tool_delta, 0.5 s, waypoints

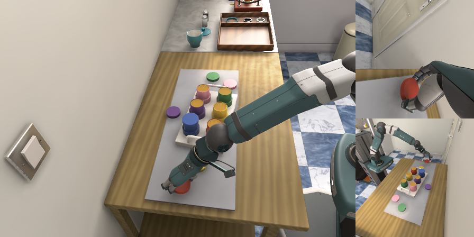R -60 745 424, -13 96 24, -89 0 -46, 56, tips 15 11 125, 22 82 125, 4 83 125. Base. Camera 806, -7 72 69, 100 10 0

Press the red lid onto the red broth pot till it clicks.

R431411458505500516485t501514499i499492500m500494499 B500500500
